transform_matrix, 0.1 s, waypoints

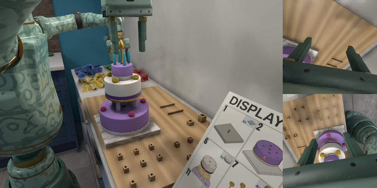R 376 -265 351, 0 -7 -100, -100 -10 0, 60. L 451 194 193, 5 -18 -98, 94 34 -1, 80. Base. Camera 256 -721 431, 29 87 -40, 95 -32 -1
right matrix: 0.096 -0.995 0.003 0.376 -0.993 -0.096 -0.072 -0.265 0.072 0.004 -0.997 0.351; gripper: 0.060
left matrix: -0.333 0.941 0.052 0.451 0.925 0.337 -0.177 0.194 -0.184 -0.011 -0.983 0.193; gripper: 0.080
base: 0.000 0.000 0.000

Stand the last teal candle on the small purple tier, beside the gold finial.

done
